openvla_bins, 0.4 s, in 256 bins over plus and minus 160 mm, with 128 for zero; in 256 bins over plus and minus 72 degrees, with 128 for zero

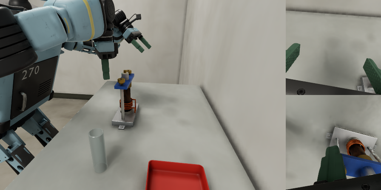R -130 -69 579, -1 91 42, -37 -40 84, 0. L 13 -249 858, 70 72 6, -33 39 -86, 110. Base. Camera 1251, 1 -91 -42

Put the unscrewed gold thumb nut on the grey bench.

137 123 130 128 155 140 115 128 128 128 128 128 128 255 128 128 128
